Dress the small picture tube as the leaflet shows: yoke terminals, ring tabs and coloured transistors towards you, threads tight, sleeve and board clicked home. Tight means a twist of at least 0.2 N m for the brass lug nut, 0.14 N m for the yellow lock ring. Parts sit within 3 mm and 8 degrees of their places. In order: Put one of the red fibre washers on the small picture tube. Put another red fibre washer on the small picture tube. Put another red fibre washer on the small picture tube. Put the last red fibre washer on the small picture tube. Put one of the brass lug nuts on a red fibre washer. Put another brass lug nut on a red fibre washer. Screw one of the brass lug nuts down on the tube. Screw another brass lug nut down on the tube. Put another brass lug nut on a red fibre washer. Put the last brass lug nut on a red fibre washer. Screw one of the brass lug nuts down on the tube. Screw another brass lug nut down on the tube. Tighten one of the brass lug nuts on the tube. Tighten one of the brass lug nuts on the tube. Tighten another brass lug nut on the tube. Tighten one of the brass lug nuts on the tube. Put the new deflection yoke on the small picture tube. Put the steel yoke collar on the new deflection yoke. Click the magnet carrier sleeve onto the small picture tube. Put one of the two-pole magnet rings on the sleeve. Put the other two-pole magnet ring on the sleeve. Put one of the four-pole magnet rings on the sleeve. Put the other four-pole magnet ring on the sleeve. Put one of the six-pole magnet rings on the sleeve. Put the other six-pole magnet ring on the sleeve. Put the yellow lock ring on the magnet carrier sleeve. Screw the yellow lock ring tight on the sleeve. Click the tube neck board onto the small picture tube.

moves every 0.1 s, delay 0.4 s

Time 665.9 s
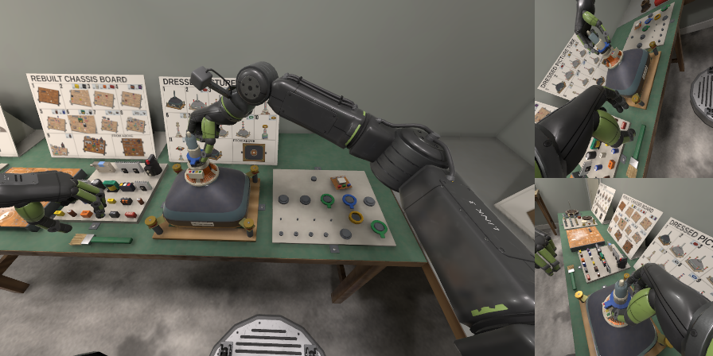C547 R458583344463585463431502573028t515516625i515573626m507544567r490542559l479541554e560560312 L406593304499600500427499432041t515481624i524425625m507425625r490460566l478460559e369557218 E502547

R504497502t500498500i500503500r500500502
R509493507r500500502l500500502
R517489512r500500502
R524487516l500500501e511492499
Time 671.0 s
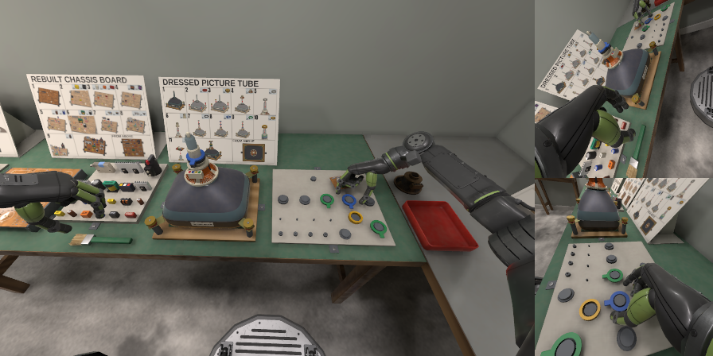C547 R566631346474587457415500552038t515511625i515583626m507544574r490540566l479539560e611583284 L406593304499600500427499432041t515481624i524425625m507425625r490460566l478460559e369557218 E502547

Rt500504500i500495500
Ri500495500
Rt500503500i500494500
Rt500504500i500494500
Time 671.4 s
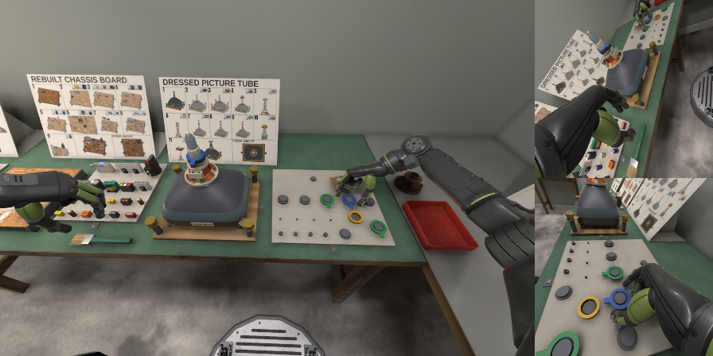C547 R566632347474587458415500552034t515513625i515581626m507544574r490540566l479539559e610584284 L406593304499600500427499432041t515481624i524425625m507425625r490460566l478460559e369557218 E502547

Rt500504500i500494500
Rt500502499i500497499
Rt500507498i501492498m500500499r500501499l500500499
Rt501513497i502487497m500500497r500500497l500500497
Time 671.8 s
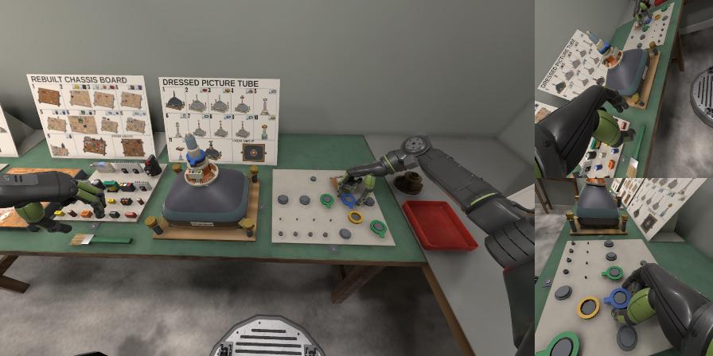C547 R566632347474587458415500552028t515517625i515575626m507544574r490540566l479539559e610584284 L406593304499600500427499432041t515481624i524425625m507425625r490460566l478460559e369557218 E502547

R500500499t501515497i502487497l501500497
R500493499t501513498m500500497r500500497
R500483499t501508500i501492499m500500497r500500497l501501498
R499472499t500504500i500495500m500500497l500500498
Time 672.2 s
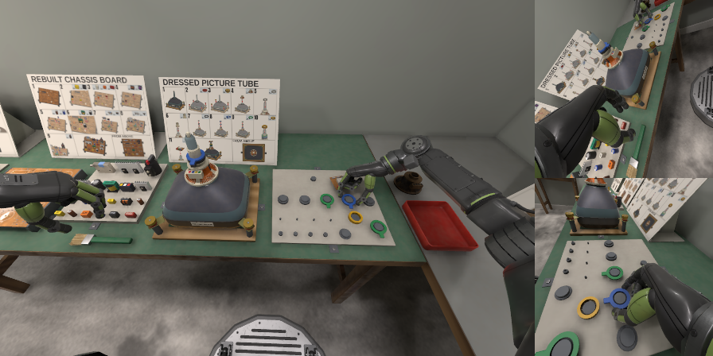C547 R566632347474587458415500552025t515518624i515572625m507544573r490540565l479539559e610584284 L406593304499600500427499432041t515481624i524425625m507425625r490460566l478460559e369557218 E502547

R495464499i500496500m500500497r500501497l500500498
R485459499l500501498e504484503
R475458499l500501499
R465462498
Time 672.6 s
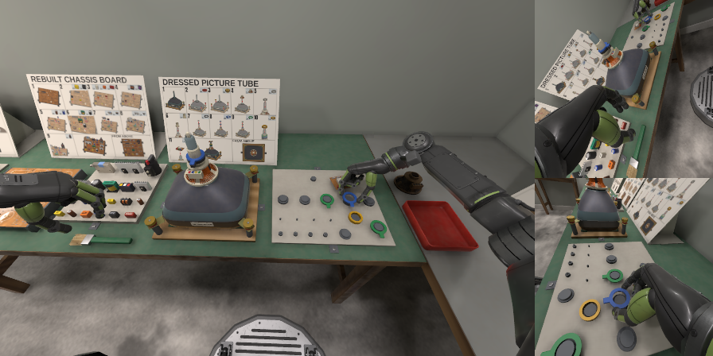C547 R566628346474587458415500552025t515518624i515572625m507544569r490540561l479540556e611583283 L406593304499600500427499432041t515481624i524425625m507425625r490460566l478460559e369557218 E502547

R458468498
R455470498t501505499m500500501r500501501l500500501
R455471498
R454471498e484488518
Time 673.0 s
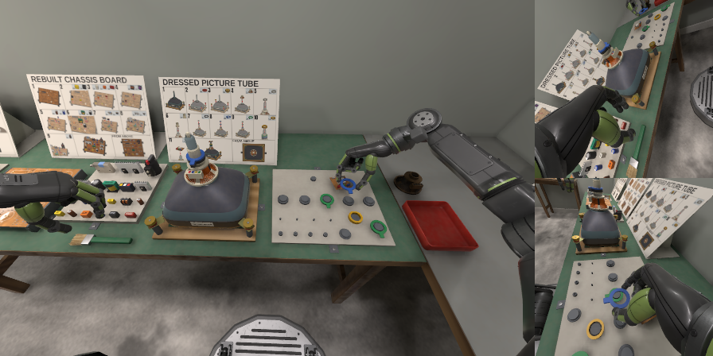C547 R558611346474587458415500552025t515518624i515572626m507544567r490541559l479540554e613577285 L406593304499600500427499432041t515481624i524425625m507425625r490460566l478460559e369557218 E502547

R454471498
R455471498
R455472498
R455471497
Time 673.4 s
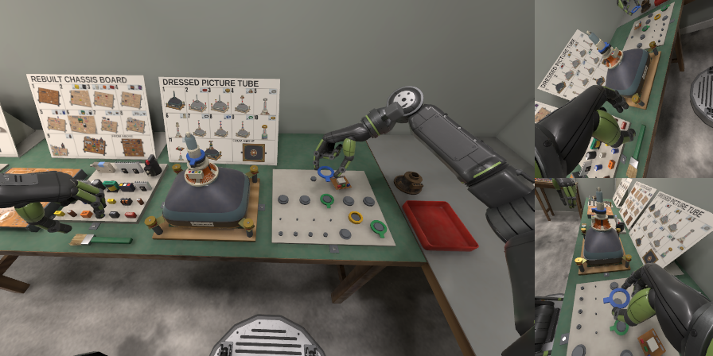C547 R538598346474587457415500552025t515518624i515572626m507544568r490541560l478540554e608574291 L406593304499600500427499432041t515481624i524425625m507425625r490460566l478460559e369557218 E502547

R455471497
R455471498e470481518
R455471498e468478517
R455472498e466479515
